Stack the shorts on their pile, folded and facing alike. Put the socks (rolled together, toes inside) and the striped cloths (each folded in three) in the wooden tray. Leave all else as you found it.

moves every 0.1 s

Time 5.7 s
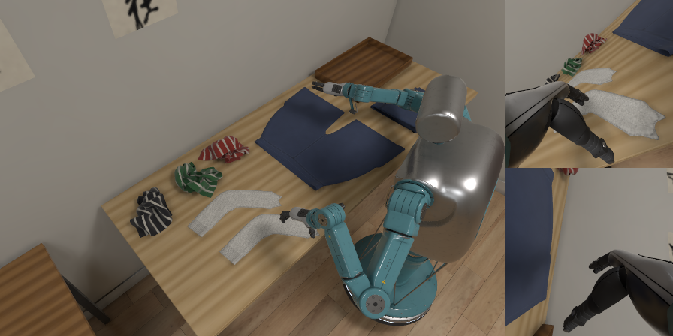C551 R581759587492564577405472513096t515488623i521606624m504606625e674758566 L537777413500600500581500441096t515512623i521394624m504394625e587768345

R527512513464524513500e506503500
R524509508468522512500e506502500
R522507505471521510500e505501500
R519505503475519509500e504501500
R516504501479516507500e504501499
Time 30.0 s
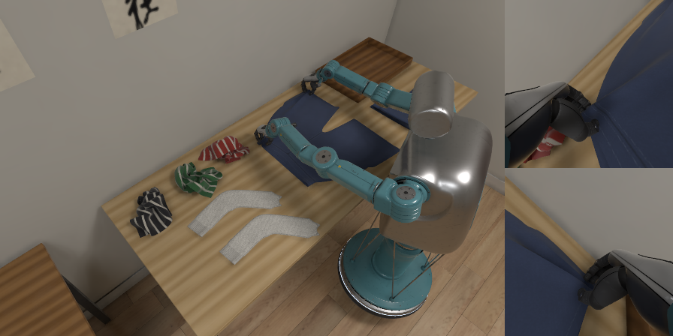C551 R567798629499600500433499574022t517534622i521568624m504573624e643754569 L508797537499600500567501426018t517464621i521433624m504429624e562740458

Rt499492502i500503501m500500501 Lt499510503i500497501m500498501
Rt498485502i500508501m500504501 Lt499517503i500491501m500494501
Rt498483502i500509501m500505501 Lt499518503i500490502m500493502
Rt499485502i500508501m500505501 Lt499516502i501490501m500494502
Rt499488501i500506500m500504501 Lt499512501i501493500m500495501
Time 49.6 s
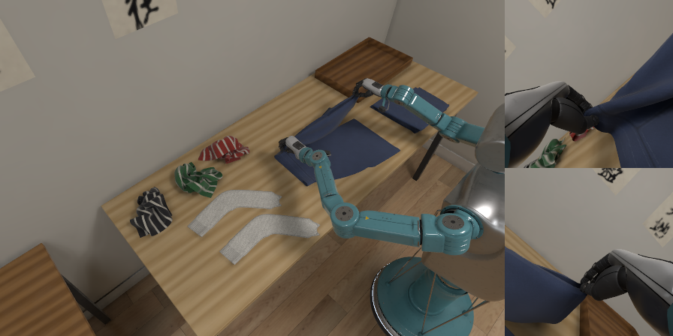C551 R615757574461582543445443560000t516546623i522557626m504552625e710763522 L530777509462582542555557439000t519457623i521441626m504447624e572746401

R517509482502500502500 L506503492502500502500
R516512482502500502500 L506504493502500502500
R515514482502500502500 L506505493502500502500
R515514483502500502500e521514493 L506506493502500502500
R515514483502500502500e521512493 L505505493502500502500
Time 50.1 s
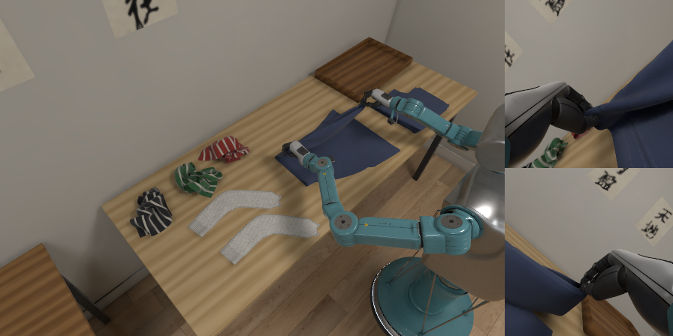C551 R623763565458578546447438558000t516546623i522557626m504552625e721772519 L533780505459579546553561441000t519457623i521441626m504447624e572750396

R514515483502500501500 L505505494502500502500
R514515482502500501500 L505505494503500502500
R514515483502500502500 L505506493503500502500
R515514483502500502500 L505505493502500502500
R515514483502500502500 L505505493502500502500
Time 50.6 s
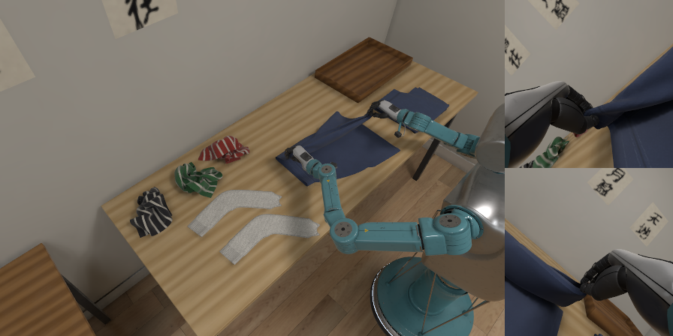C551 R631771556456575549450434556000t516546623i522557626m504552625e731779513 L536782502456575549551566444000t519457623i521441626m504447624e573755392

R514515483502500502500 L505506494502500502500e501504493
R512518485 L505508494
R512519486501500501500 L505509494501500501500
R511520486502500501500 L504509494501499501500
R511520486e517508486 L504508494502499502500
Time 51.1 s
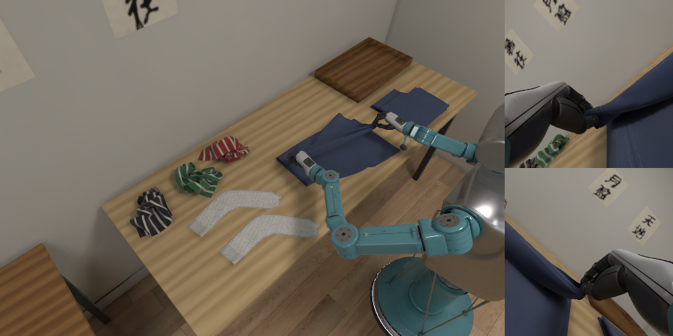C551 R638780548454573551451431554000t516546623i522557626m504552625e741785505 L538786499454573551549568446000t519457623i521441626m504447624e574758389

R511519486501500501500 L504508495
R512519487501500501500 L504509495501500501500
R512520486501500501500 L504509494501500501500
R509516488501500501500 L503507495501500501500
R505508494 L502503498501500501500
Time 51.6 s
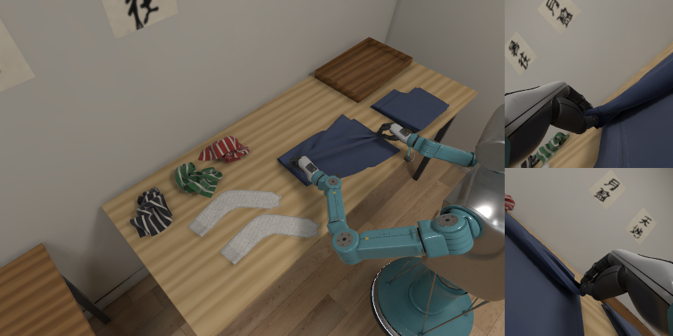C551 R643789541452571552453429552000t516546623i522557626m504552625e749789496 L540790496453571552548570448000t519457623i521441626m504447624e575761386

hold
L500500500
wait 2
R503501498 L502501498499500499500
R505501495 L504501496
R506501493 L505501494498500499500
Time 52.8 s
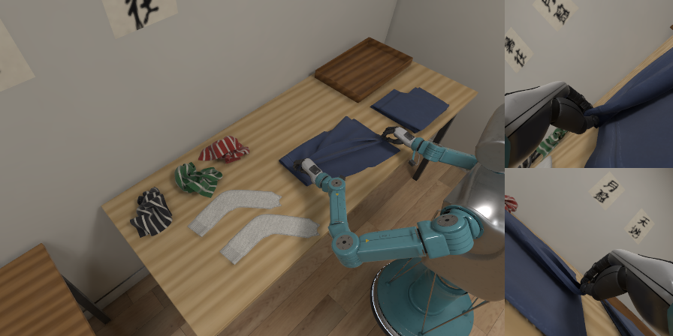C551 R647790537452571552453429553000t516546623i522557626m504552625e753789493 L545791493456575549551566444000t519457623i521441626m504447625e575761383

L500499499497500498500t496508501i500501499m500494501
L500498499497500498500t496506501i500502499m500496501
L500498500497500498500t497509500i500496499m500492500
L501499500497500498500t498505500i500498499m500497500
L501499500498500497500t499509500i500493500m500494500
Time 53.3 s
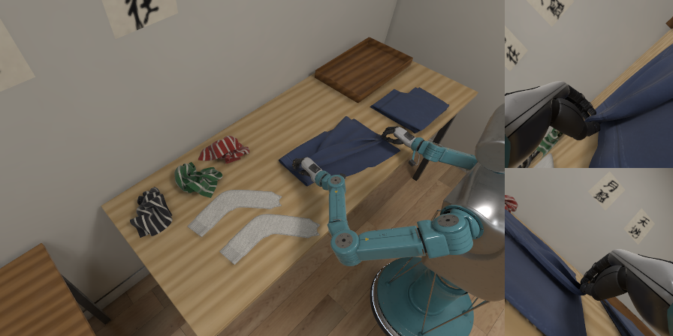C551 R647790537452571552453429553000t516546623i522557626m504552625e753789493 L545791492459579545553561441014t514468624i521440625m504439625e573758383

L501498499498500497500t500502500i500497500m500498500
L500498499497500498500t501505500i500494501m500494500
L501499499497500498500t501501500i500498500m500498500e496492502
L501499500497500497500t501505500i500494500m500494500
L501498500497500497500t500501500i500498500m500498500
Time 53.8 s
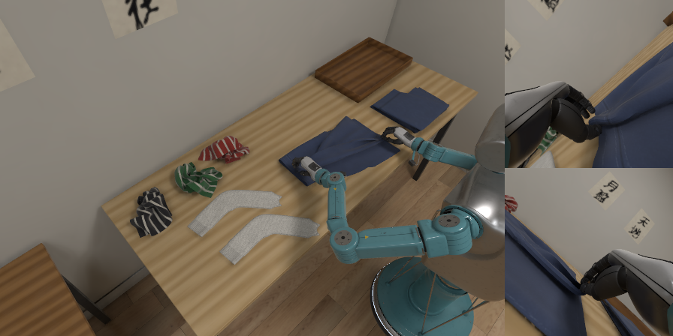C551 R647790537452571552453429553000t516546623i522557626m504552625e753789493 L545790492463583541556555438027t515474624i521433625m504432625e572755384

L500498499498500498500t500506500i500494500m500494500
L500499499498500498500t500502500i500498500m500498500
L500499499497500498500t500507500i500493500m500494500
L500499500497500498500i500495500
L501499500498500498500t500504500
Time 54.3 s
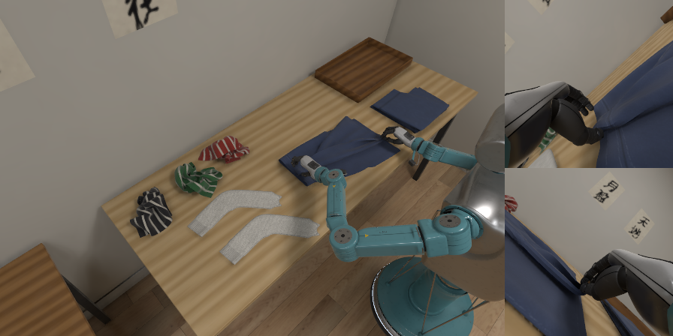C551 R647790537452571552453429553000t516546623i522557626m504552625e753789493 L545790492466586537558551436041t515481624i521425625m504426625e571753384

hold
hold
hold
R502500498 L500495501498500498500t500503500i500497500m500497500
R504500497 L500491502495500496500i500498500
R505501497 L500489502494500495500t500506500i500495500m500494500
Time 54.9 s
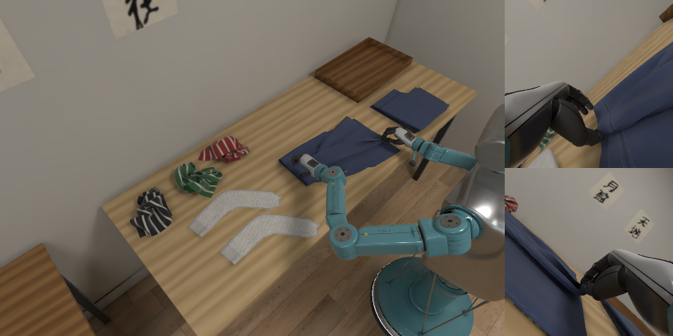C551 R648790537452571552453429553000t516546623i522557626m504552625e754789492 L546788492469589534559546434046t515483624i521423625m504423625e570751386

R504501498 L501490502494500495500t500502500i500498500m500498500
R504500498 L501489502494500495500t500506500i500494500m500494500
R504500497 L502489503494500494500t500502500i500498500m500498500
R504501497499500499500 L507492509492500493500t500507500i500493500m500493500
R504501497498500498500 L513496514491500492500t500502500i500498500m500499500
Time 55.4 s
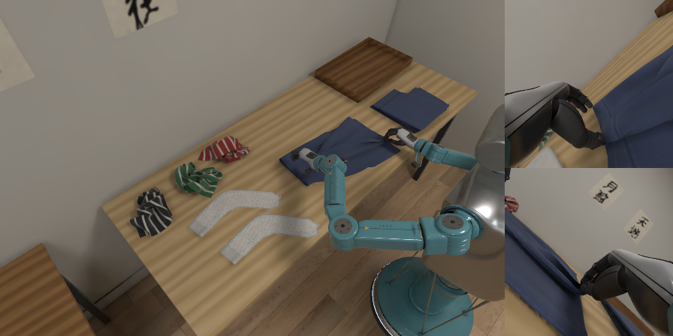C551 R650791535453571552452430553000t516546623i522557626m504552625e756789491 L547783493479595523564532430057t515489624i521417625m504417625e569745391

R504501498498500498500e504495506 L516498517490500491500t501507500i500494500m500494500e504487529
R504500498498500498500 L516498517490500491500t501502500i500498500m500498500
R504500498497500497500 L516497517490500491500t500507500i500493500m500493500
R504500498497500497500 L517498517489500491500t500502500i500498500m500498500
R504500497497500498500 L516498517489500491500t500507500i500493500m500493500
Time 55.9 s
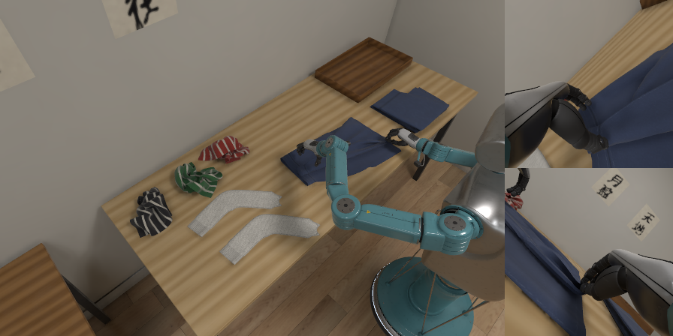C551 R652791534456576549449435556000t516546623i522557626m504552625e757787494 L556782502495600505567507426072t515496624i521410625m504410625e573739407

R504500497498500498500 L516498517490500491500t500503500i500498500m500498500
R504500498498500498500 L516498517490500491500t500507500i500493500m500493500
R504500498497500498500 L516499517490500492500t500503500i500498500m500497500
R504500498497500498500 L516498517490500492500t500507500i500493500m500492500
R503500498498500498500 L516499517491500492500t500503500i500497500m500497500
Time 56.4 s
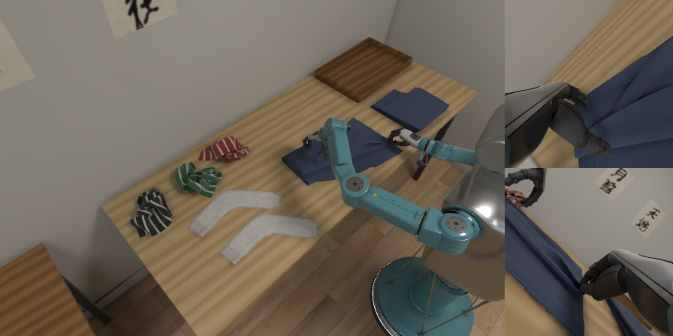C551 R654791533459579545447439559000t516546623i522557626m504552625e759785495 L565782510512598486566482427086t515504625i522403626m504403626e583734426

R503500498498500498500 L513499514492500493500t500507499i500493499m500493500
R503500498498500498500 L510499512494500494500
R502500499 L508498511495500495500
R502500499499500499500 L507500507496500496500
L504500503
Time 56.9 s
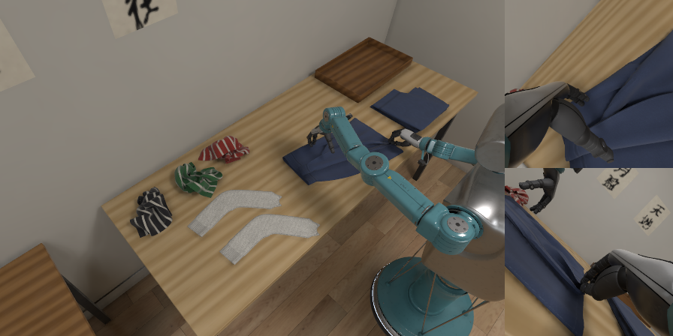C551 R655792532461582543445442561000t516546623i522557626m504552625e759785496 L572781516523594475563466430096t515510624i522396625m504396626e601728442

hold
hold
hold
hold
hold
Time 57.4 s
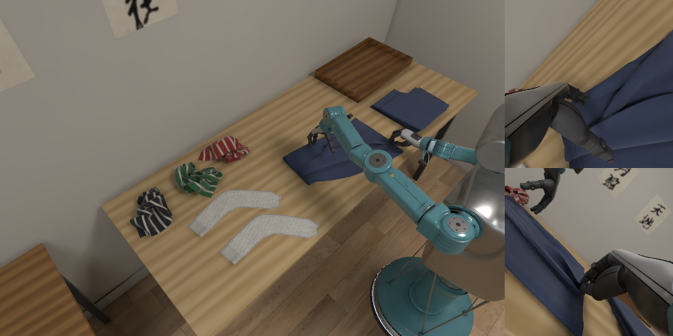C551 R655792532461582543445442561000t516546623i522557626m504552625e759785496 L572781516523594475563466430096t515511624i522396625m504396626e602727443

L509501503499500500500t500497501i499503501
L518502507t500495501i500505501m500502500
L523502509m500504500
L522503508t500495500i500505500
L522503508m500504500
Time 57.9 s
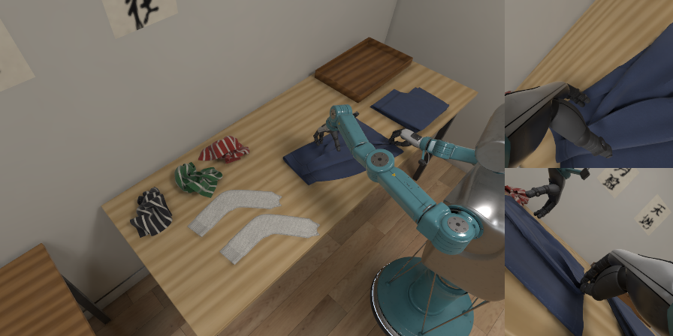C551 R655792532461582543445442561000t516546623i522557626m504552625e759785496 L579782519523594474563466430091t515506625i521401626m504399626e605728444

L523503508t500496500i500504500m500504500
L523502508m500504500e507499503
L521503507t500499500i500499500m500499500e508498504
R500500500 L515506505t500495501i500503501m500501500
L508509502t500499500i500501500m500502500
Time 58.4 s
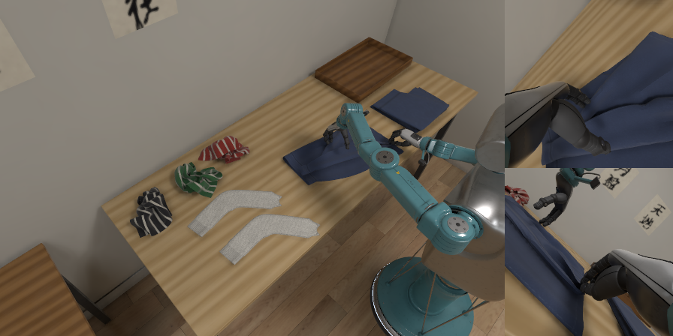C551 R655792532461582543445442561000t516546623i522557626m504552625e759785496 L591784523523594474563466430083t515501625i521405626m504402626e609729446

L503511500t500497500m500501500
L502511499t500491500i500505500m500503500
L503511499t501483501i500510501m500505500
L504510498t500504500i500498500m500502500
L506507496i500495499
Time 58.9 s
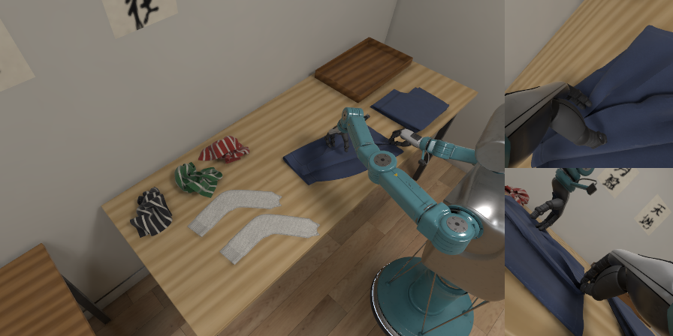C551 R655792532461582543445442561000t516546623i522557626m504552625e759785496 L592789523523594475563466430064t516489625i521413627m504407626e607732445

L508503492
L509500490m500499500
L509500489
L510500490
L510500490
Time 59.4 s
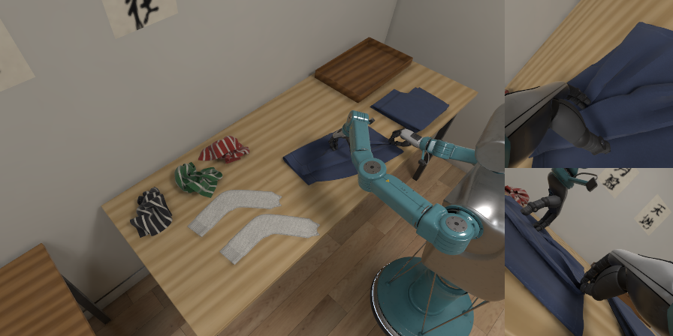C551 R655792532461582543445442561000t516546623i522557626m504552625e759785496 L597790518523594475563466430080t515501625i521406625m504406626e598735439

L511500489
L512499488
L512499488500500500500
L511499488
L512500488
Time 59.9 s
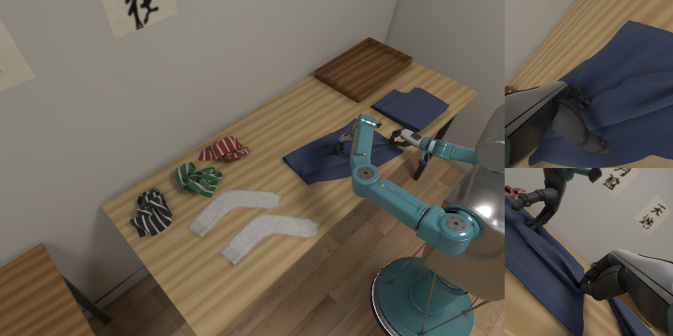C551 R655792532461582543445442561000t516546623i522557626m504552625e759785496 L603790512523594475563466430080t515501625i521406625m504406626e592737435

L512500488
L512500488e493499494
L512499488
L512499488
L512500488
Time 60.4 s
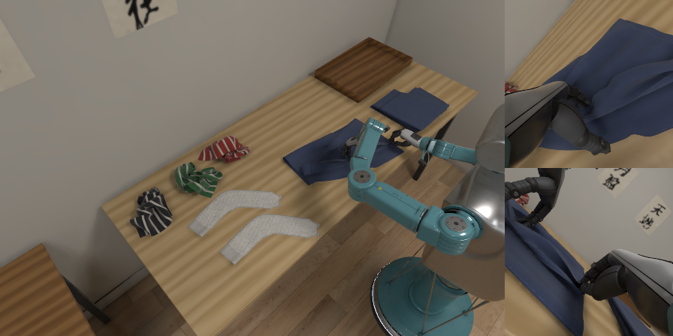C551 R655792532461582543445442561000t516546623i522557626m504552625e759785496 L610790506523594475563466430080t515501625i521406625m504406626e588737431

L512500488
L512500488
L512499488
L511499489
L507499493
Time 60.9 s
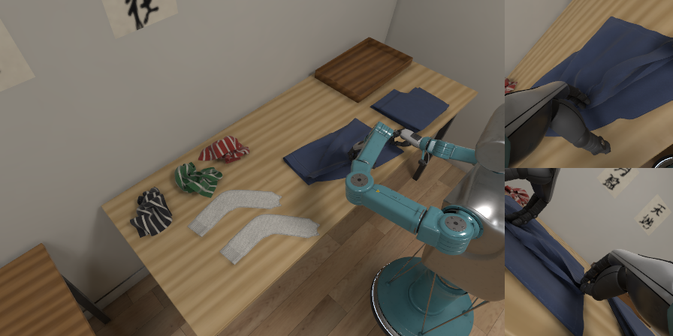C551 R655792532461582543445442561000t516546623i522557626m504552625e759785496 L616789500523594475563466430080t515501625i521406625m504406626e586739429

hold
hold
hold
hold
hold
L504501497
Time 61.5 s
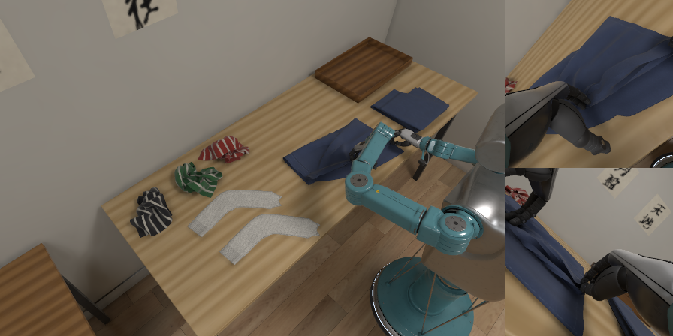C551 R655792532461582543445442561000t516546623i522557626m504552625e759785496 L617789499523594475563466430080t515501625i521406625m504406626e586739428

L507501493
L508502491
L508501491
L509501492
L509501492
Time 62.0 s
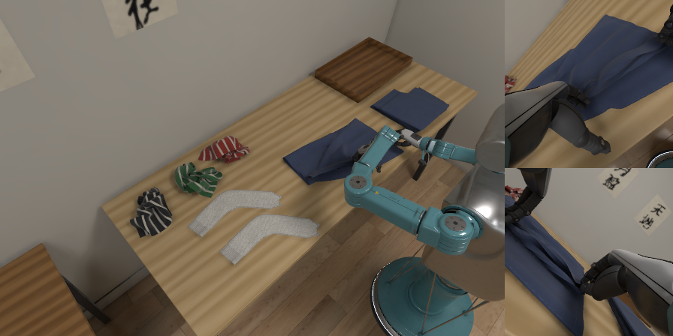C551 R655792532461582543445442561000t516546623i522557626m504552625e759785496 L621790495523594475563466430080t515501625i521406625m504406626e585740427

L509502491
L509501490e499498499
L509500490
L509500491
L509501491
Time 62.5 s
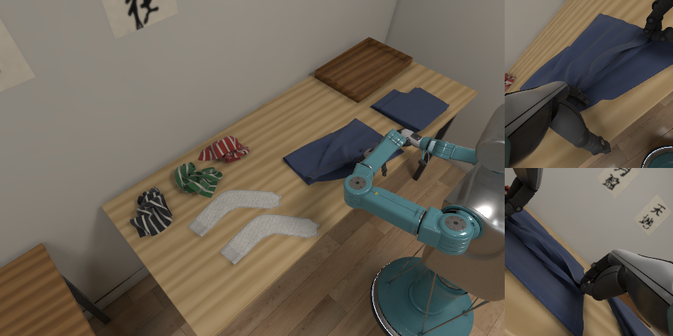C551 R655792532461582543445442561000t516546623i522557626m504552625e759784496 L625790491523594475563466430080t515501625i521406625m504406626e585740426

L509501491
L509501490
L509501491
L505500494
L502500498
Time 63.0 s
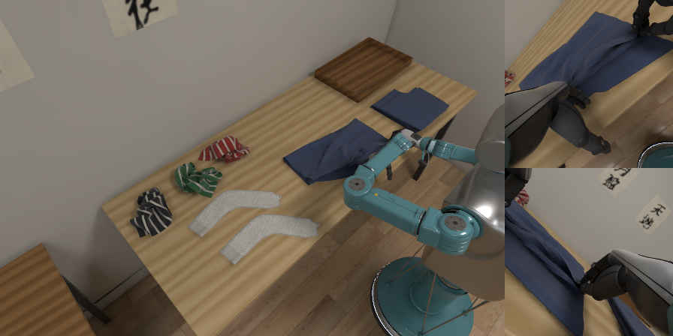C551 R655792532461582543445442561000t516546623i522557626m504552625e759784496 L630791486523594475563466430080t515501625i521406625m504406626e585741426

hold
hold
R500499500497500498500t501512495i498488495m501497498 L497496501501502501500
R500499500495500496500t500504498i499493497m501500499 L494491502502505502500
R500499501494500494500t499492501i499501500m500506501 L492489502503506502500
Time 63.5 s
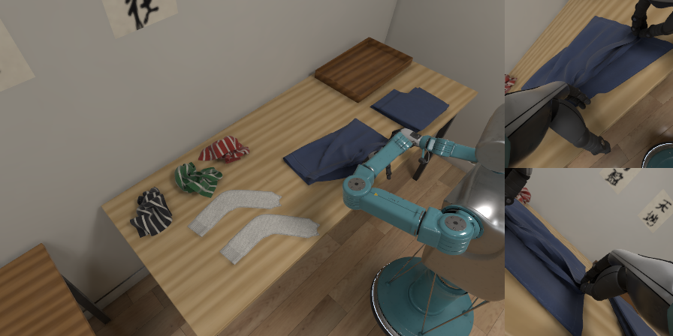C551 R655792532464585539443447563000t516545623i522557626m504553624e758784498 L628788486520595476560468427080t515501625i521406625m504406626e584740425

R500499500494500494500t499491502i500499500m500504501 L492490502504506502500
R500498500494500495500t499485502i500505500m500509501 L492490502504506502500
R500498500494500495500t500493501i500502500m500503500 L492490502503506503500
R500498500494500495500t500492500i500507500m500507500 L492490502503506503500
R500499500494500495500t500500499i500501500m500501500 L492490502503506502500
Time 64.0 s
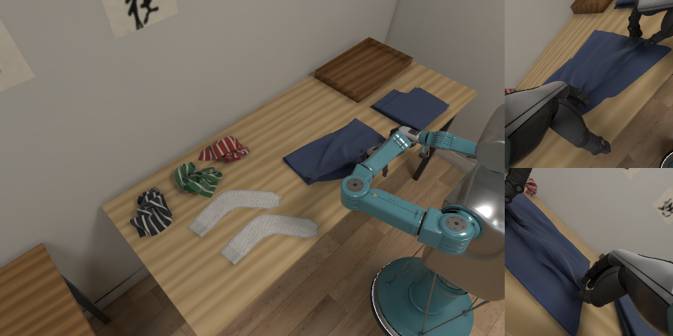C551 R656791531473592529439460568016t515531625i521562625m504562625e753782503 L624783487513597480553476419080t515501625i521406625m504406626e581737423

R500499500494500494500t500495500i500506500m500506500 L492490502503506502500
R500499500494500494500t500499500i500502500m500501500 L492490502503506502500
R500498501494500495500t500493500i500507500m500506500 L492490502504505502500
R499498501494500495500t500498500i500502500m500501500 L490490503504506502500i500499500m500499500
R495496502494502495500t500493500i500506500m500506500 L480495507503510501500
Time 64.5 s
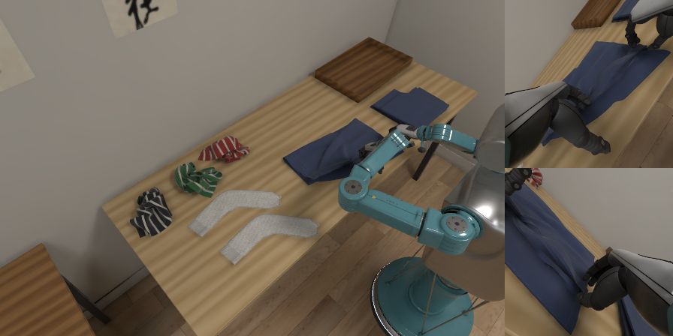C551 R656790531483597519435474572026t515527624i521567626m504567625e748781507 L619778489508599485544483412081t515501625i521406625m504405626e578734419

R492493503493503495500t500498500i500501500m500502500 L468500511503515500500t500501500i500498500e488497481
R490492504493503495500t500493500i500506500m500507500 L461502513504517500500i500499500
R489491504493503495500t500499500i500501500m500501500 L460501514504517500500t500502500i500499500m500499500
R489491504493503495500t500494500i500507500m500506500 L461502514504516500500i500499500
R490491505493503495500t500498500i500502500m500501500 L461502514504517500500m500498500
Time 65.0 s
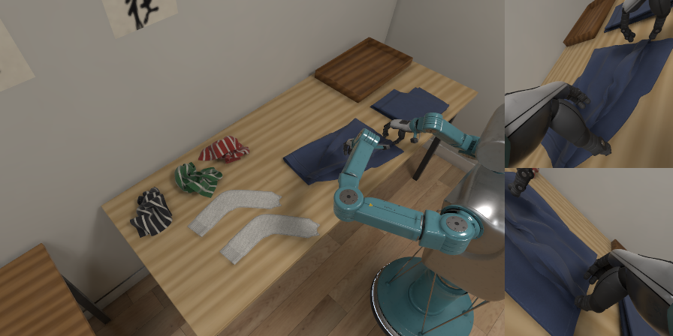C551 R651787533491599509438488577036t515522624i521572626m504572625e733780512 L600779495504599489519488402084t515503625i521404625m504404626e573734410

R490491505493504495500t500493500i500507500m500507500 L461502514504517500500i500499500
R490491504493504495500t500498500i500501500m500501500 L461501514504517500500t500501500i500499500m500498500
R489491504494503495500t500494500i500506500m500506500 L462502514504517500500i500499500
R490491505494503495500t500498500i500501500m500501500 L462502514504517500500t500502500i500498500
R490492505493503495500t501493500i500506500m500507500 L461502514504517501500i500499500m500499500
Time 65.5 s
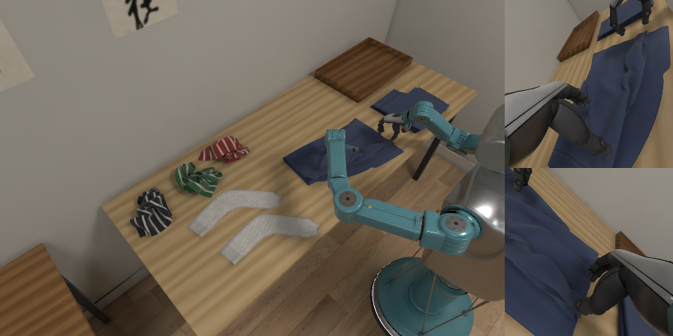C551 R646782535502600495443505582049t515515624i521579626m504579626e719775516 L578780503502600495485495401088t515505625i521401625m504402626e574736410

R490492504493503495500t501498500i500501500m500501500 L462501514504517501500i500499500m500498500
R491493503494503496500t500494500i500506500m500506500e482487507 L466501512503515501500
R492494503495503496500t500490500i500510500m500510500e487487508 L471501511503513501500
R494495503496502497500t500488500i500513500m500513500e489488506 L475501509503511501500
R496496502t500491500 L485501505
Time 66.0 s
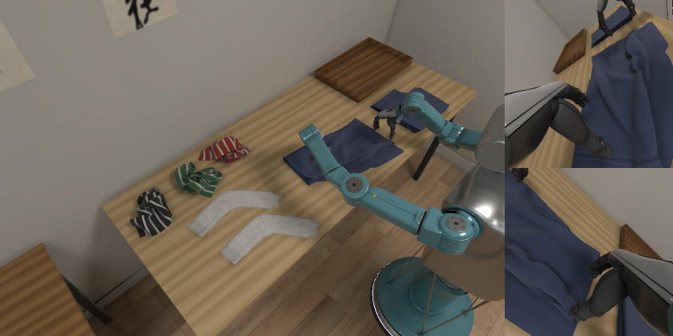C551 R642778536509599486447517583075t515502625i521592626m504592626e710769519 L562780509501600500462500408090t515505625i521401625m504400626e582735424

L494501501501502501500
R500500500500500500500
L499500500
hold
R498500499499500499500 L500500500
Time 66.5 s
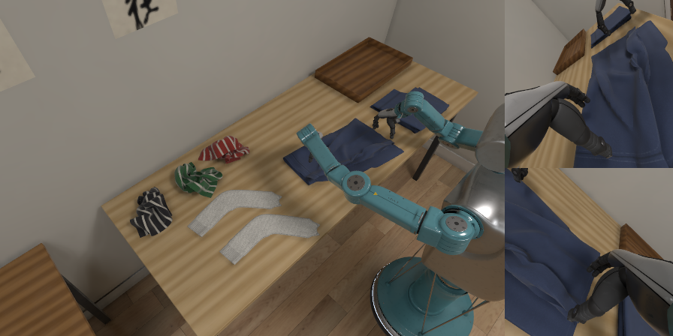C551 R642778536509598485447517583080t515499625i521594626m504595626e710768519 L561781509500600501461501408090t515505625i521401625m504400626e583734426

R494501498498500499500t500505500i500498500m500499499e495495502 L500502500
R490502497498500498500t500501500i500499500m500498500e494493503 L500504500
R490502497497500498500t500504500i500496500m500495500e493492503 L500504500
R489502497497500498500t500504500m500495500e492492503 L500503500
R489502497497500499500i500496500m500495500e492492502 L500504500
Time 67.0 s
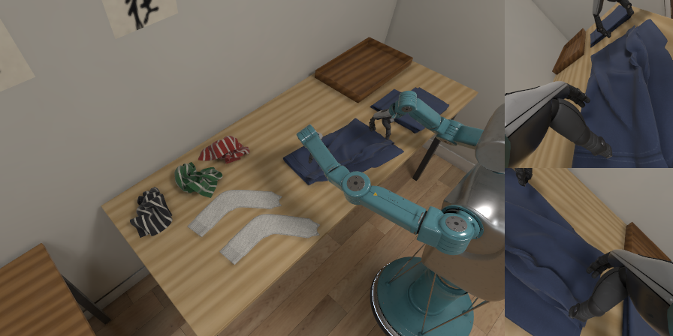C551 R637779534513597481448523582071t515504625i521590626m504589625e706765520 L561782509500600501461500408090t515505625i521401625m504400626e583735426

R489503496497500499500t500504500i500496500m500495500e492493502 L500504500
R490502496497500498500t500504500i500496500m500495500e492493502 L500503500
R490502497497500498500i500496500m500495500e492492501 L500504500
R490502498497500499500t500504500i500496500m500495500e492492501 L500504500
R490502497497500499500t500504500i500496500m500495500e492492501 L500503500
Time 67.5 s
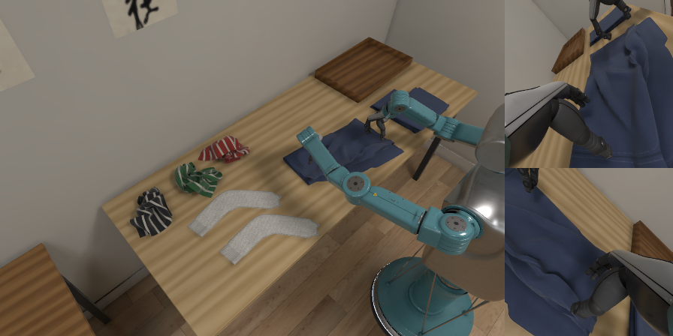C551 R632780532516596475449529581059t515509625i521584626m504582625e702761521 L561784509500600501461501408090t515505625i521401625m504400626e583735426

R490503496497500498500t500504500i500496500m500495500e491492501 L500504500
R489502497497500498500t500508500i500496500m500495500e491492500 L500504500
R490502497497500498500t500504500i500495500m500495500e491492500 L500504500
R490502497497500499500t500504500i500495500m500495500e491493499 L500503500
R489503497497500499500t500504500i500495500m500495500e490495498 L500503500
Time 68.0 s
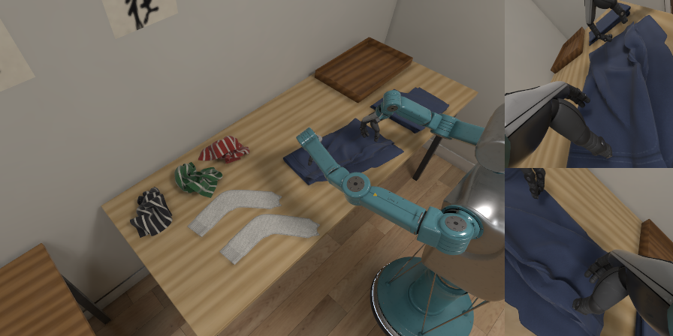C551 R626782530519593470450536579045t515516625i521578626m504574625e697756521 L561786509500600501461501408090t515505625i521401625m504400626e584736426

R490502497497500498500i500494500m500495500 L500503500
R490502497497500498500t500504500i500494500m500496500 L499504500
R490502497497500499500t500505500i500494500m500495500 L500503500
R490503497497500499500t500505500i500494500m500496500 L500503500
R492505497498500499500t500505500i500495500e494493499 L500505500
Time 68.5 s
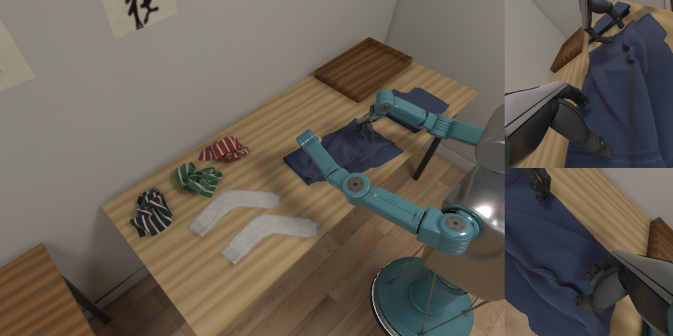C551 R621783528522591465451542577030t515523625i521569626m504567625e691754518 L561788509500600501461500408090t515505625i521401625m504400626e584737426

R496508498t500505500e500495501 L500507500
R500511499t500505499i500496499m500498500e503501502 L500508500
R501513498t500502500i500499500m500499500 L500509500
R501513498t500501500 L500510500
R501512499i500501500m500501500 L500508500
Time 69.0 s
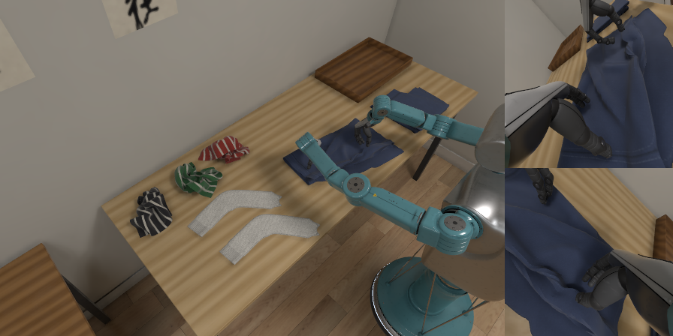C551 R621789527522591464451542577024t515527625i521566626m504566625e692755519 L561792509500600501461501408090t515505625i521401625m504400626e585739427

R501512498 L501508500
R501512498 L500509500
R501509497 L500508500
R502505495 L500505500
R504501494
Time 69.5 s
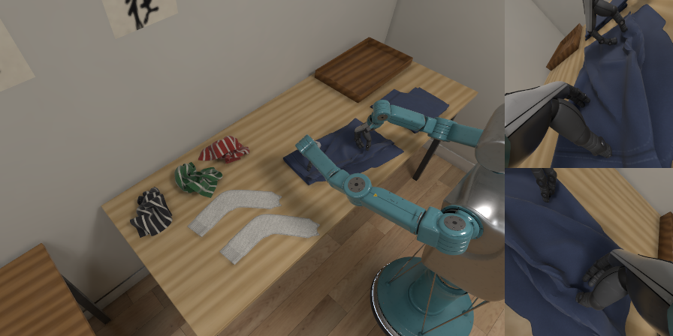C551 R622793526522591464451542577024t515527625i521566625m504567625e693758518 L561796509500600501461501408090t515505625i521401625m504400626e586740428

R504501493 L500502500
R504500493
R504500493 L500502500
R503500495 L500502500t500500499
hold
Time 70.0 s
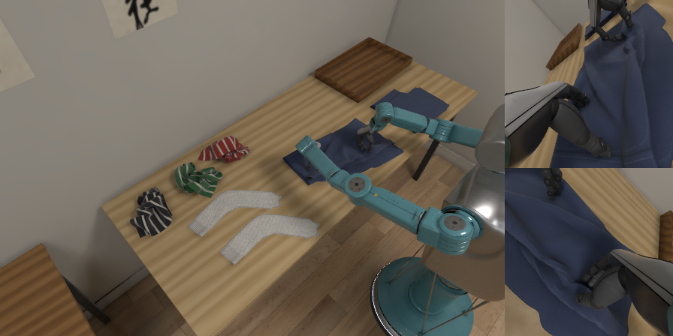C551 R624793522522591465451542577024t515527625i521566625m504567625e695760518 L561796509500600501461500408090t515506624i521401625m504400626e587741428

hold
Lt501500500m501501499
R500500500
Rt500502500i500498500m500498500
R500501499498500499500t500505499
R501501498497500498500t500503500m500498500
R501501498497500498500t500503500i500499500 Lt501499501m500500501
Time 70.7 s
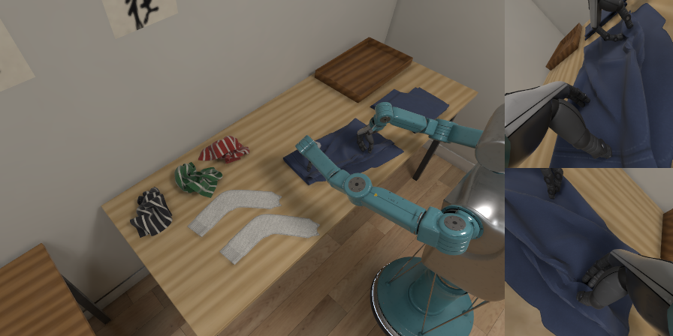C551 R624794522523590462452544576019t515530624i521564625m504565625e695760518 L561797509500600500461500408091t515506624i521401625m504401625e587741429

R501501498497500498500t500507498i500496499m500498499
R501501498496500497500t500503500i500496500m500496500
R501501498496500497500t500505498i500497499m500498499 Lt501499500
R501501498496500498500t501509497i499494498m500496499 Lt501499500
R501501498497500498500t501516495i499490497m500495498
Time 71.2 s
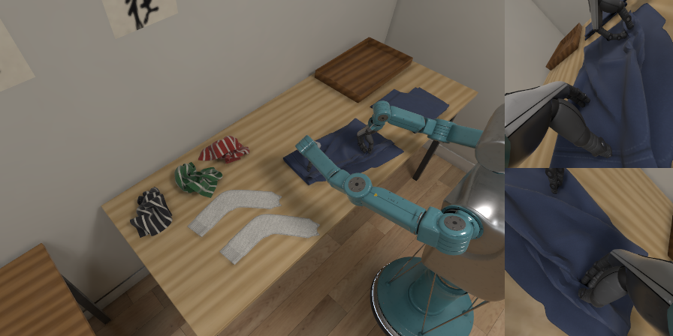C551 R625794521527586457454551573008t516538622i521559624m504561624e693759517 L561796509500600500461500408090t515506624i521401625m504401625e587741429

Rt501513496
R500500499t501508497
Rt501508497i500493497m500497499
R501500499 Lm499500500
R501500498t501508497i500492497m500498500
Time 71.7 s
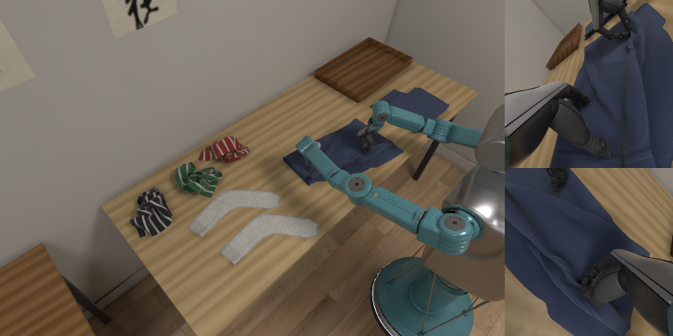C551 R625794520528585456455553572000t516544621i521557624m504556623e693759517 L561796509500600500461500408090t515506624i521401625m504401625e587741429

Rt501508497
hold
Rt501509497m500498500
Ri499491497
hold
Ri499490497m500498499
Rt501510496
Lm501500500
Ri500490496
Rm500498499
R501497499501500501500
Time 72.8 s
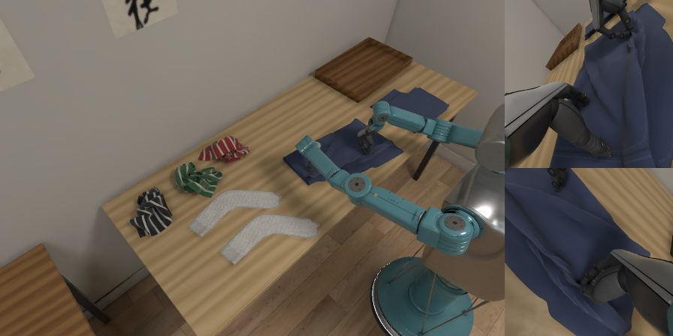C551 R625794520528585456455553572000t516544622i521556625m504554623e693759517 L561796509500600500461500408090t515506624i521401625m504401625e587741429

R502493498505500503500e508498506
R503490497507500505500e511497507
R503488496508500505500e510499506
R503489495508500505500
R503489495508500504500
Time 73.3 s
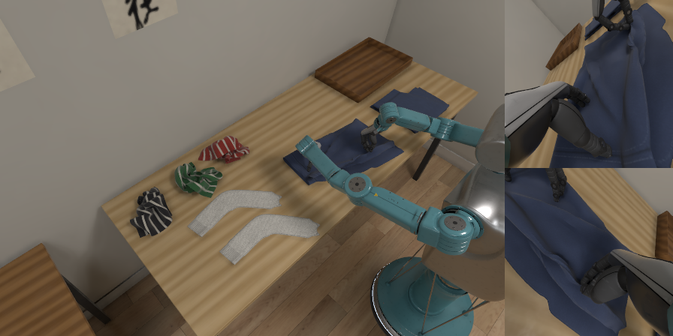C551 R626789518521592466451540578000t516544622i522556625m504554623e697759519 L561797509500600501461500408090t515506624i521401625m504401625e587741428

R505489495509500505500 Lm499501499
R507490492511499507500
R509492490512498508500 Lm499500500
R510492489513498508500
R510492489513499508500 Lm500500501
